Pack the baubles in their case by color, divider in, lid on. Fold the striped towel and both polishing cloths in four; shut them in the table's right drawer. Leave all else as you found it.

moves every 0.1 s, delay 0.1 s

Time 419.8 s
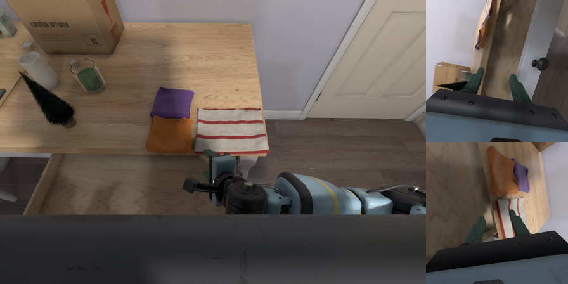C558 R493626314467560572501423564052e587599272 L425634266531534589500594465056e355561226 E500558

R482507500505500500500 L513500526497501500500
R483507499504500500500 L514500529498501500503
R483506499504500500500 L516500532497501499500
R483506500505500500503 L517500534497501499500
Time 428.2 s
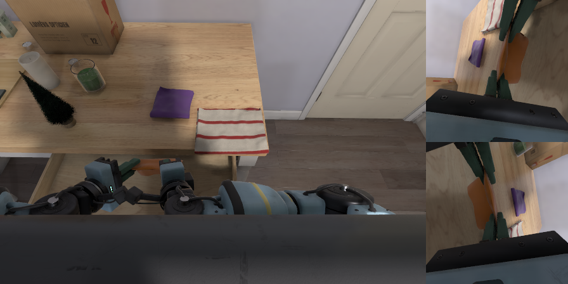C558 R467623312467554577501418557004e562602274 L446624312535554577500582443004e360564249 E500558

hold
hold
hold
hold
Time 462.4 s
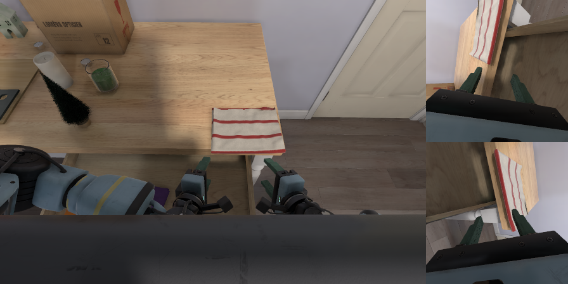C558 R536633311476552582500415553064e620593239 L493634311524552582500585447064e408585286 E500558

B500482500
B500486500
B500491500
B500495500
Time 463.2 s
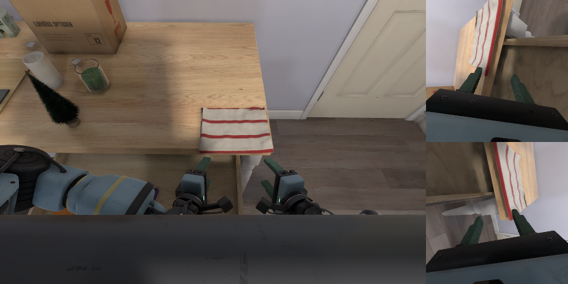C558 R537633311476552582500415553064e621593239 L493634312525552582500585447064e409584286 E500558

R498502535 L502501535
R497502539 L503503539e502488509
R498503534 L502504533e504490508
R499504523 L502504523
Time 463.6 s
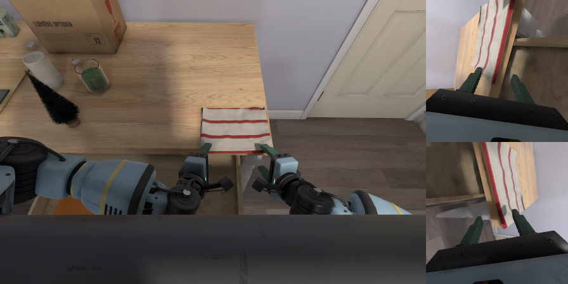C558 R536635326476552582500415553064e617594247 L494636326524551582500585447064e410580289 E500558

R499505514 L501506514
R500508506 L501508507
R500511502 L500512502
R500515500 L500516500
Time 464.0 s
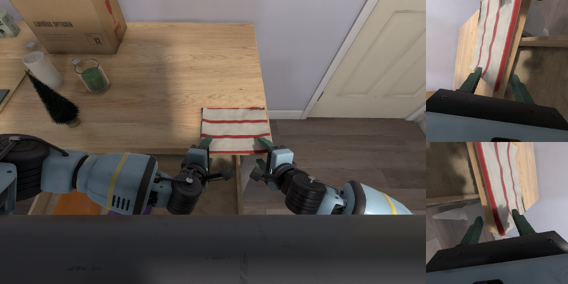C558 R536638330476552582500415553064e615595248 L494640331524551582500585447064e411581289 E500558

R500517499 L500517499
R500511499 L500511500
R500503500
hold
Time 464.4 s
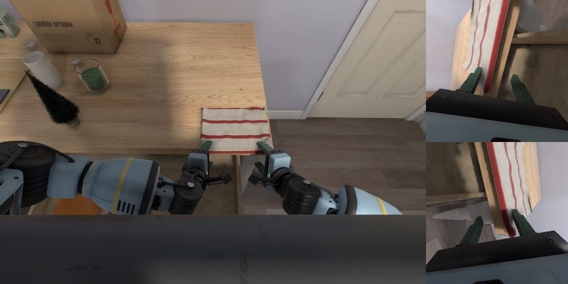C558 R536642330476551582500415553064e613597247 L495644331525551582500585447064e412584288 E500558

hold
L500501500
R500501500500500500491 L500502500500500500491
R500499500 L500500500
R500500499499500500489 L500498500499500500482
R500498499 L500499499
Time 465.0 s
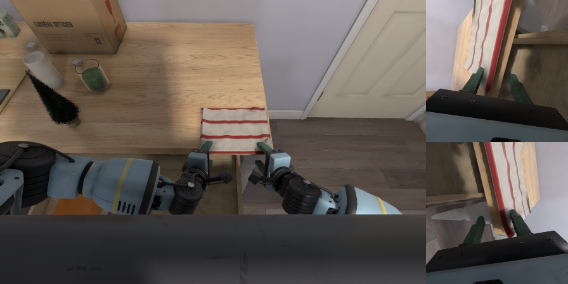C558 R536641331476550583500414552049e613597248 L495643331525550583500586448050e412583288 E500558

R500500498498500500491 L500501497498500501490
R500498498 L500500497e500496503
R500500497498500500490 L499501496498500500490
R501498497 L500499496
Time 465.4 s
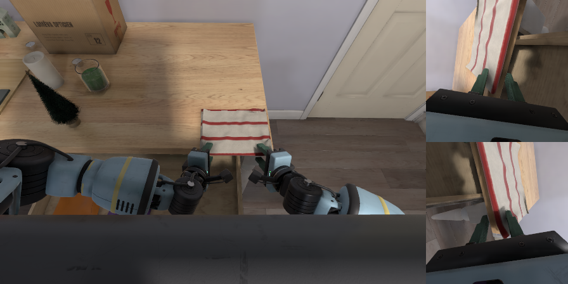C558 R535639330476550583500415552032e614596248 L495641331524550583500586449031e411582289 E500558

R501500496499500500492 L499501495498500501493
R500499497 L499500497
R500500497498500500492 L499501497498500500490
R500498498 L500499498498500500490
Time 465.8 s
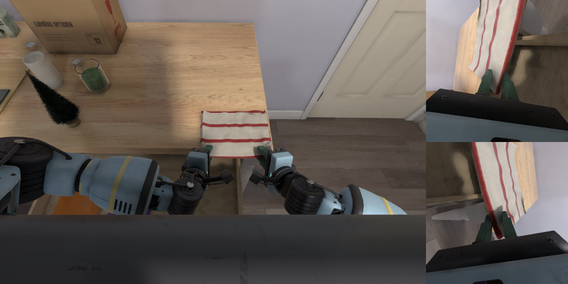C558 R535638329476550583500414552016e615595247 L495639330524550583500586449016e411582289 E500558

R500499498499500499494 L500501497498500500495
R500498499 L500499498
R500497500 L500498498499500500495
R500495500 L500496499499500500495
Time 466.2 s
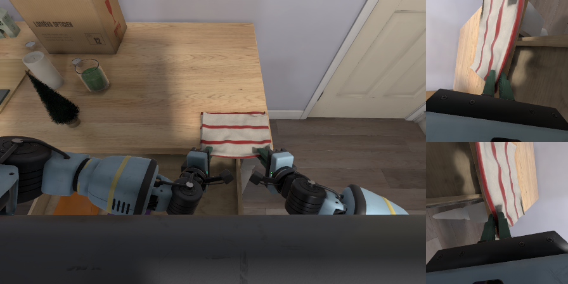C558 R535637328476551582500415553008e615595247 L495638329524551583500585448005e411581289 E500558

R501495500e503496504 L499496500
hold
L500499500
R500500500 L500499500500500500490
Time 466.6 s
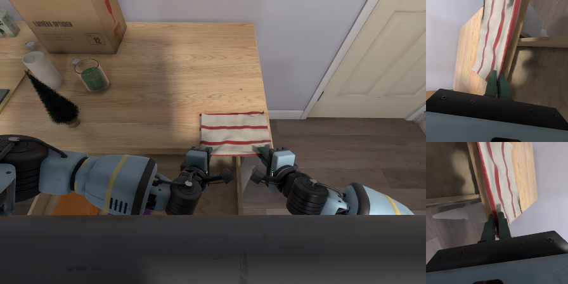C558 R536635328476551582500415553008e616594248 L495637328524551582500585447004e410581289 E500558

hold
R498500500 L498500500
R492499498 L492499499
R485497496 L485497497
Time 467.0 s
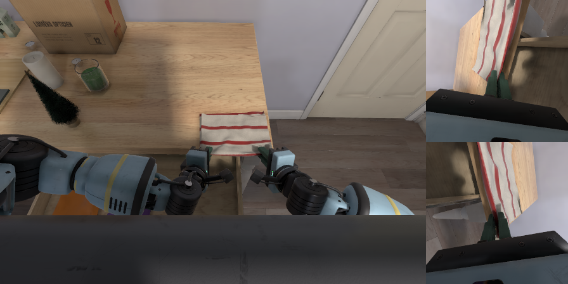C558 R535635328476551582500415553008e615595248 L494636328525551582500585447004e408580289 E500558

R482497495 L482497495e484493497
R482497495 L482497495
R482498495 L483498495
R482499495 L482499495
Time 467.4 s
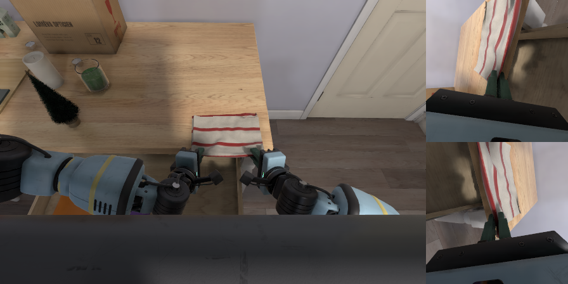C558 R527634326476551582500415553008e610599250 L486635326525551582500585447004e401578287 E500558

R482500495 L482500495
R482500495 L482500496
R482500495 L481500495e484493494
R481500495 L481500495
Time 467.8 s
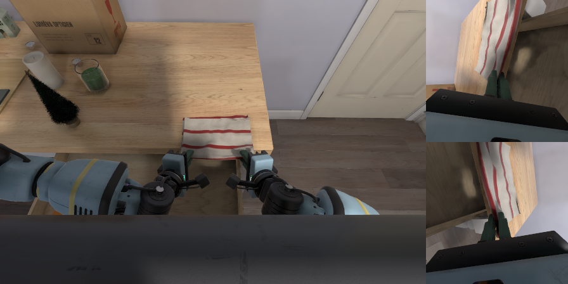C558 R519633324476551582500415553008e603603251 L478635324525551582500585447004e394576284 E500558

R481500495 L482501495
R482500494 L482502494
R485501493e488506503 L484501494
R486501492 L486501493
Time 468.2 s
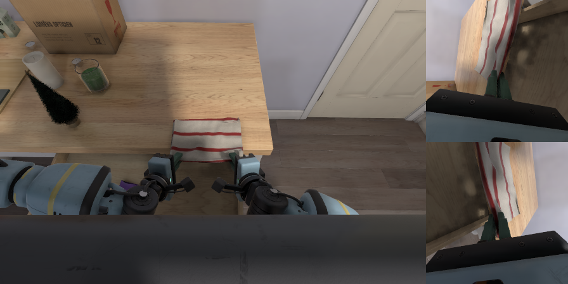C558 R511634322476552582500415553008e597606252 L471635322525551582500585447004e387574280 E500558

R488502490499500500500 L488503490499500500500
R490505487497500500500 L490505487497500500500
R491508485496500500500 L491508485496500500500
R493510484497500500500 L492510484497500500500e495500494
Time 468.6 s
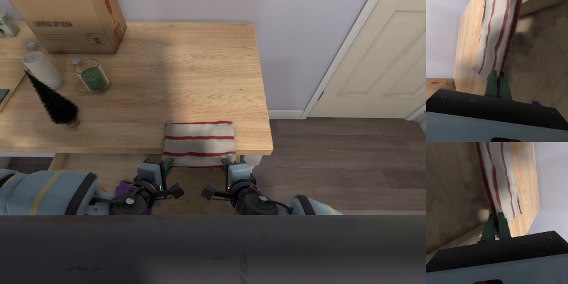C558 R506635317476554581500417555008e593609251 L466636317525554581500583445004e383574276 E500558

R496507489498500500500 L496507489498500500500
hold
hold
hold
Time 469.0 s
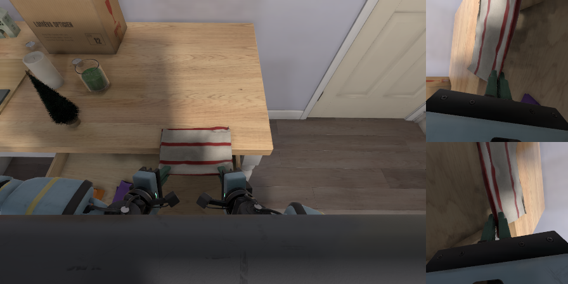C558 R505638313476556580500418557008e592609249 L464639314524556579500582443004e382574276 E500558

hold
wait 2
R501500500
hold
hold
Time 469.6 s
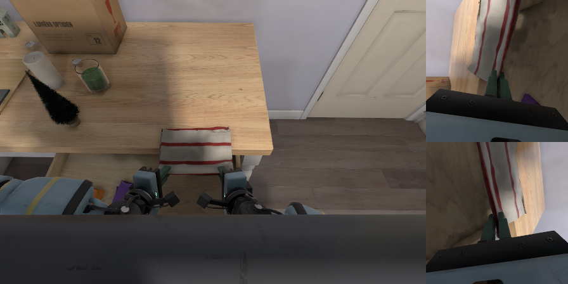C558 R505638313476556580500418557008e592609249 L464639314524556579500582443004e382574276 E500558

hold
R501506494497500500500 L500507494497500500500
R501513489493500500500 L501513489494500500500
R501515487492500500500 L501515487492500500500
R501515487492500500500 L501514487492500500500
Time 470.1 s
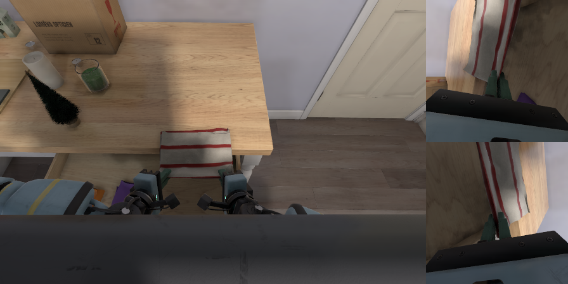C558 R505641311476561576500422562008e592610248 L464642311524560576500579438004e383575275 E500558

R501515486492500500500 L501514487492500500500
R501514487492500500500 L500514487492500500500
R500513487491500500500 L500515486490500500500
R500514486489500500500 L500514486488500500500
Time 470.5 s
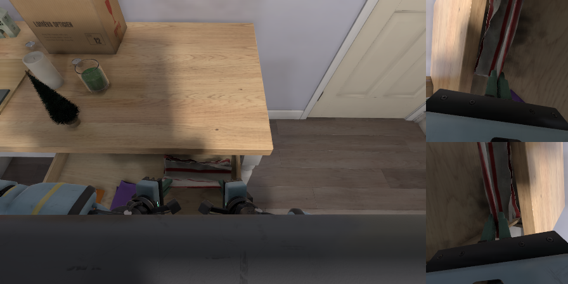C558 R506647305476569568500430571009e593610246 L464649305524569568500570429004e383576275 E500558

R500514486488500500500 L500513487487500500500e502495506
R500513486487500500500 L500513487487501500500
R500512487487500500500 L500513486487501500500
R500511487488500500500e499498505 L499512487488500500500
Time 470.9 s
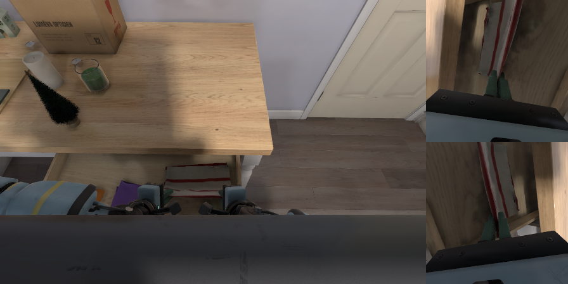C558 R505653299476580554500444583009e592610246 L465654299525580554499556417004e383574276 E500558

R500510486488500500500 L499511487488500501500
R501510486489500499500 L500510486488500501500
R501509487489500499500 L500509486489500500500
R500508487489500500500 L500508487489500500500
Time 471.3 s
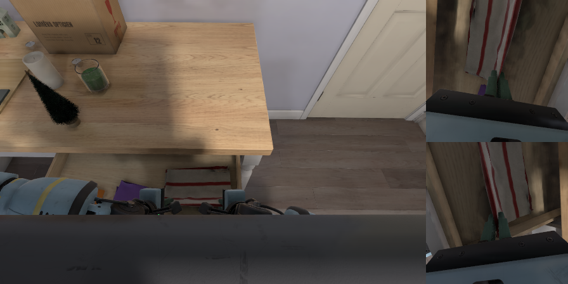C558 R506658293476589540500459591009e592610247 L465659293524589539500541409004e384574278 E500558

R500507487489500500500 L500507487489500500500
R500506488490500500500 L500506488490500500500
R500503493494500500500 L500504492494500500500
hold
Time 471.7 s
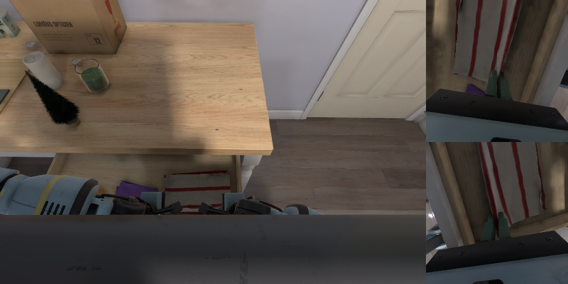C558 R505661287476594526500474596009e591610248 L464662288524593526500527404004e385573279 E500558

L500500500499500500500
hold
hold
L500500500500500500514
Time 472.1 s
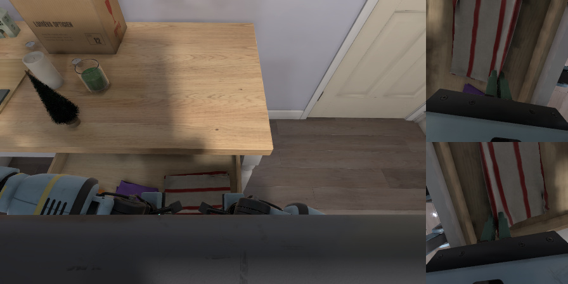C558 R505661287476594525500474597009e591610248 L464662287524594525500526403004e385572279 E500558

L500500499500500500505
R501500500500500500506 L500500499500500500509
R501500499
R500500499
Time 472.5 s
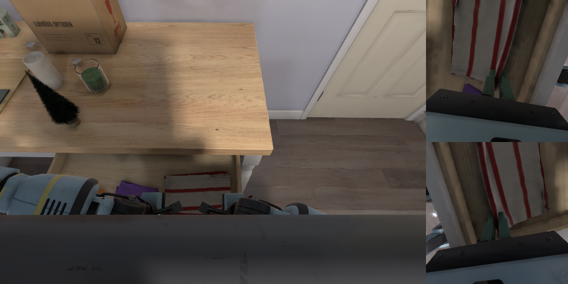C558 R506661287476594525500474597015e591610248 L464662287524594525500526403015e385572279 E500558

hold
R500500500500500500508 L500500499500500500507
R500500499
R500499499 L500499499
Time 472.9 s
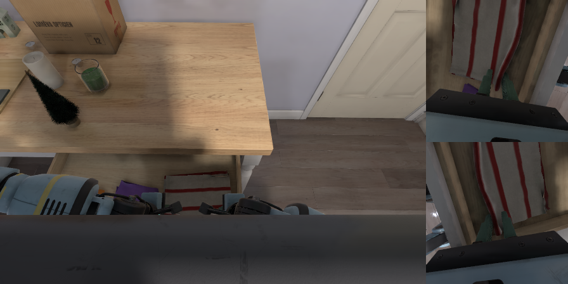C558 R506661287476594525500474597023e591610247 L465662287524594525500526403022e385573279 E500558

R500497498 L499497498
R500495496500500500504 L499494496500500500504
R500492494 L500491495e499495502
R500488493 L500488493
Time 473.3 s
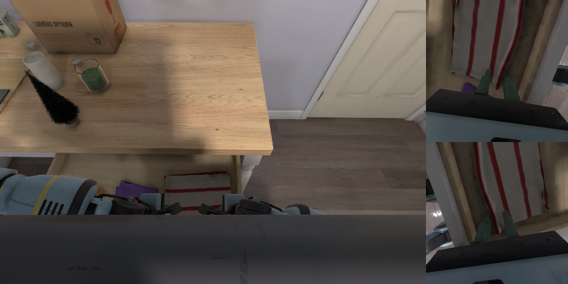C558 R506659285476594525500474597027e592610247 L464660286524594525500526403026e384571279 E500558

R500481491 L500481491
R500475489 L499475489
R502473493501500500500 L498474493501500500500
R505475498502500500500 L496476498502500500500
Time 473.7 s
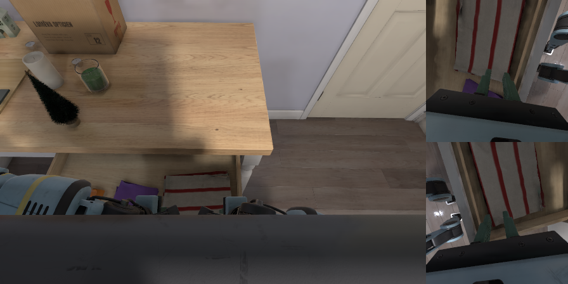C558 R506650281476594525500474597027e592610247 L464651282525594525500526403026e381568278 E500558

R511478502502500500500 L491478501502500500500
R515479503502500500500 L487479502502500500503e486482494
R520481503502500500500 L483481502502500500500
R521484503502500500500 L483483503502500500500
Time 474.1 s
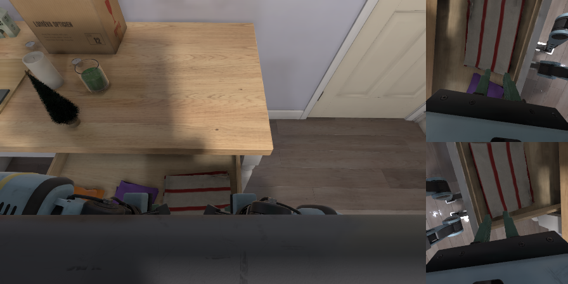C558 R511640282475593529500470596027e598607248 L460641282525593528500529404029e375561275 E500558

R514490502 L488490501
hold
hold
hold
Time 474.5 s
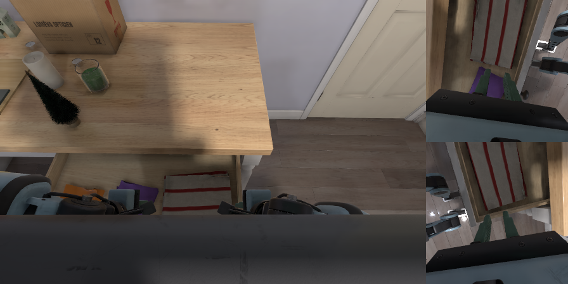C558 R516636283476592530500469595027e601605248 L456638283525592530500531405029e371558273 E500558

R510500500500500499507 L493505497505500500495
R519499501500500499513 L486510494511500500490
R522499501 L483511490513500500500
R523499502500501500506 L483510488512500500496e485515466
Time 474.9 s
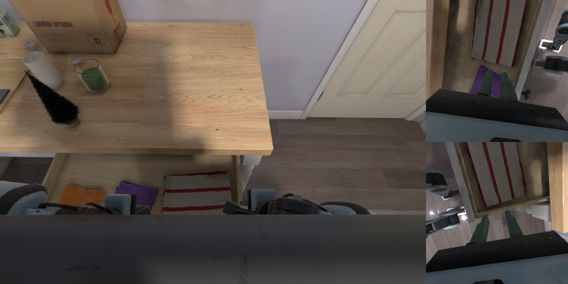C558 R521636283476592530500469595040e607602246 L452641281525589539500540408019e367562265 E500558

R523499502 L483509487512500500500e486513464
R523499503500500499508 L482508485513500500495e487510464
R524499504500500499500 L480506481514500500500e487506463
R524500504500501499508 L478505478514500500500e487503461
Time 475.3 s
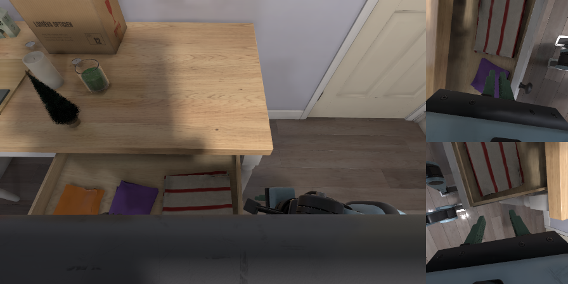C558 R531636284478593530500469595054e617595243 L444644275524580555499557418010e361567249 E500558

R524499504 L477503474514500499500
R524499505500500499509 L477503472514500499490
R523499504 L481502477514500500500
R521500503 L485504483514500500500
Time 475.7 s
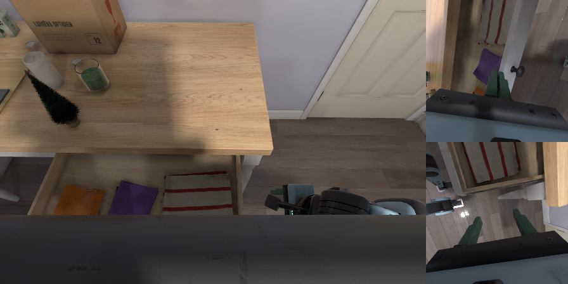C558 R542635286479593530500469595071e626587240 L434646264525567570500572431000e358566236 E500558

R518500502 L490506491515500500500
R516501501500500500505 L493507496515500500500
R514501500 L495510499515500500500
R513500500 L495513500515499500500
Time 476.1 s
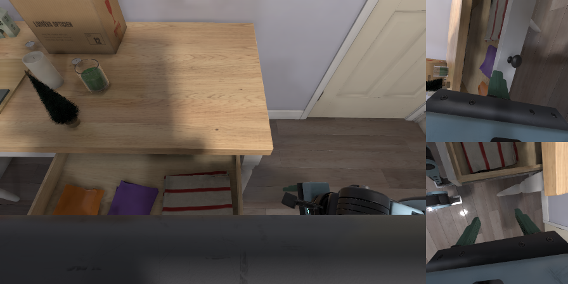C558 R549635286479593530500469595076e631579237 L429648260525550583499586448000e361574235 E500558

R512500500 L496515500515499500500
R511500500500500499505 L497516500514500500500
R509500500 L498518500514500500500
R507500500 L499519500514500500500
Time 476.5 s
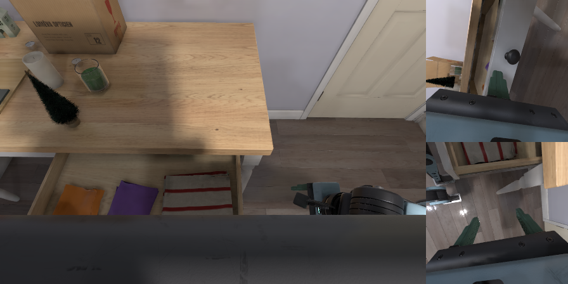C558 R554635286479593530500469595081e634575235 L428655260525530592500595469000e368585234 E500558

R505500500 L500512500509500500500
hold
hold
hold
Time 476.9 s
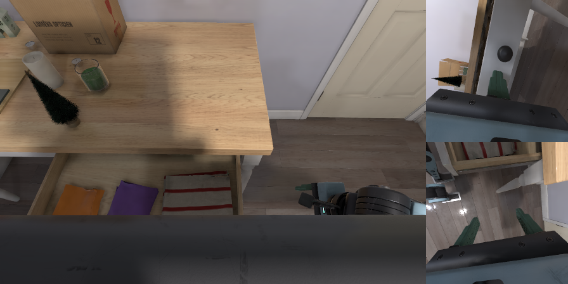C558 R556635286479593530500469595081e635573235 L428659260525520595500598480000e371590234 E500558

L500500504
L500500508501500500500
L500500511502499500500
L500501513
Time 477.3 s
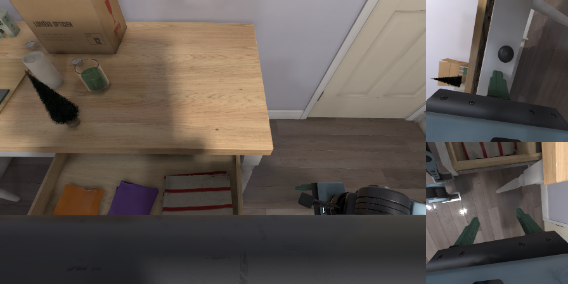C558 R556635286480593530500469595081e635573235 L428659262525519595500598480000e372590235 E500558

L500501514501500500500
L500500515502500500500
L501500519
L501500526502500500500
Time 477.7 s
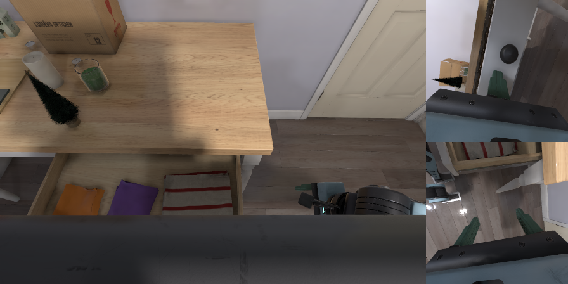C558 R556635286480593530500469595081e635573235 L428659267524517595500598483000e372590237 E500558

L501501530e502498514
L501501533501500500500
L501501536501500500500
L501501540502500500500
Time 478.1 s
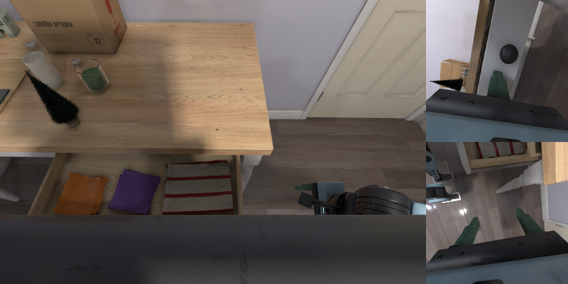C558 R556635286480593530500469595081e635573235 L428660280524515596500599485000e372589242 E500558

L501501542
L501502544501500500500e505498518
L501502544e506499519
L501501544501500500500e507499517
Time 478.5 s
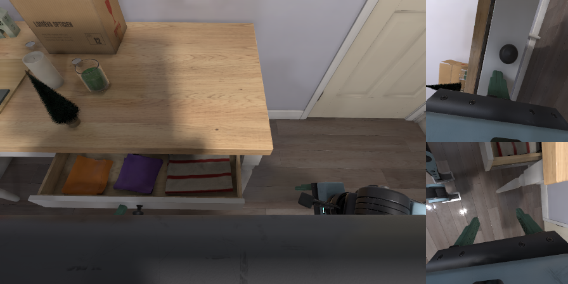C558 R556635286480593530500469595081e635574235 L428660297524512596500599488000e374589249 E500558

L501501544501500501500e508500516
L501501543501500500500e509500516
L501501540501500500500e509501516
L501501537501500500500
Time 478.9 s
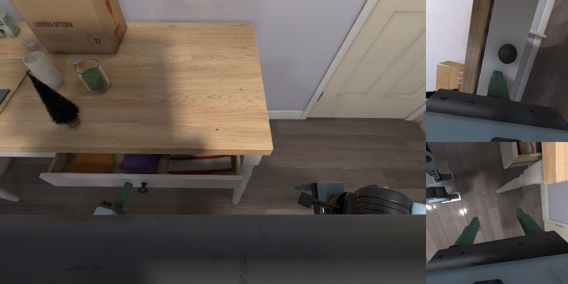C558 R556635286480593530500469595081e635574235 L429660315524510596500599490000e378589255 E500558

L501501534501500500500
L501501530501500500500
L501500526501500500500
L501500521501500500500
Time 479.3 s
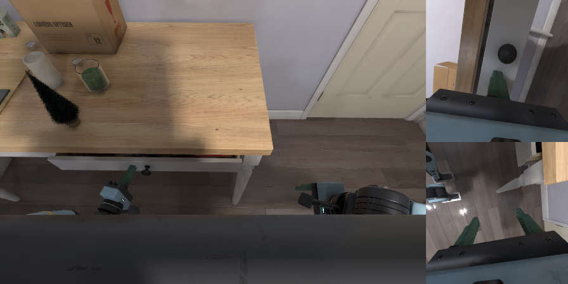C558 R556635286480593530500469595081e635574235 L429660329524508597500600492000e382590260 E500558

L501500517
L501500515
L501500514
L501500513
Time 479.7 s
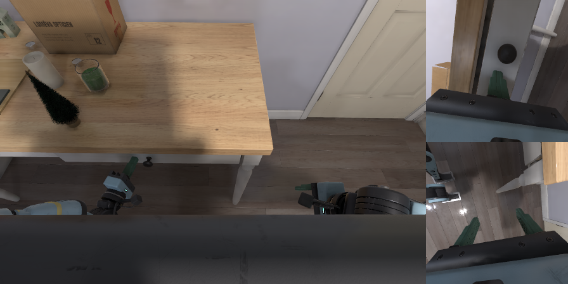C558 R556635286480593530500469595081e635573235 L429660336524507597500600493000e384590262 E500558

L501500511
L500500508
L500500505
L500500504
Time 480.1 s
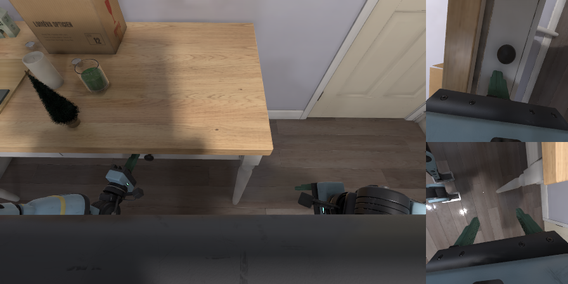C558 R556635286480593530500469595081e635573235 L429660340524507597500600493000e385590263 E500558

hold
hold
hold
L499500487500500500514e495497498
